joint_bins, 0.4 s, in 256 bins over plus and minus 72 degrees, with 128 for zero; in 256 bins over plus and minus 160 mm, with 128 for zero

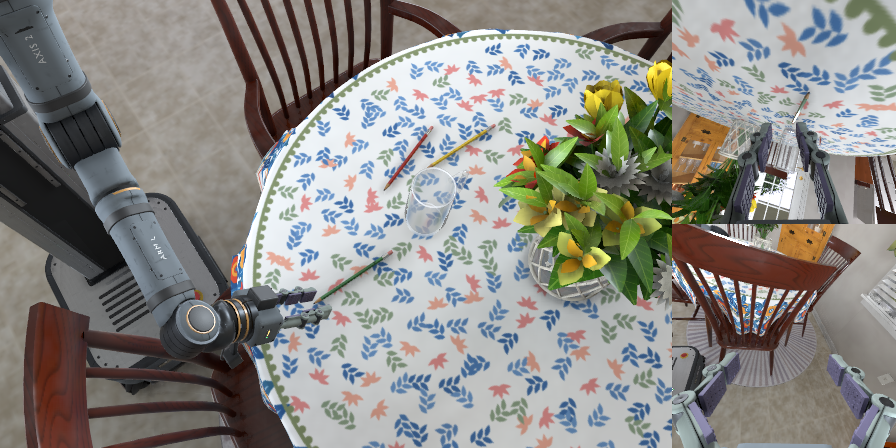R joints 35 33 50 87 -90 72, 599 -325 263, 30 82 -48, 95 -20 26, 106. L joints 10 -8 71 -57 -79 -66, 489 323 81, 13 75 -65, -95 -9 -29, 32. Torso joints 828. Camera 716 248 997, -33 19 -93, 56 83 -3

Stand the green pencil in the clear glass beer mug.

128 128 128 128 128 128 255 131 127 121 125 123 116 78 128
